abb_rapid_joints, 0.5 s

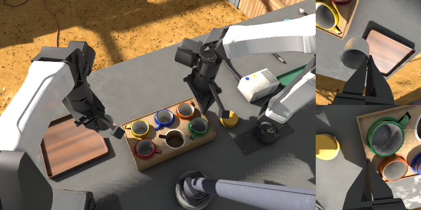R joints 37 -8 127 58 85 38, 197 -143 55, -1 10 -100, 2 100 10, 2. L joints 29 -10 111 75 95 44, 237 182 130, 10 4 -99, -26 96 1, 4. Camera -108 152 714, 50 -22 -84, -42 -91 -1
T_ROB_R: MoveAbsJ [37.5,-7.9,127.4,57.7,85.3,38.5], vmax, fine, tool0;
T_ROB_R: g_MoveTo 2.4;
T_ROB_L: MoveAbsJ [29.3,-10.2,111.0,74.9,94.7,44.4], vmax, fine, tool0;
T_ROB_L: g_MoveTo 4.4;

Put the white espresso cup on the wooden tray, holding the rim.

T_ROB_R: g_MoveTo 0.0;
T_ROB_L: MoveAbsJ [5.2,-7.5,114.3,67.2,92.5,20.1], vmax, fine, tool0;
T_ROB_L: g_MoveTo 0.0;
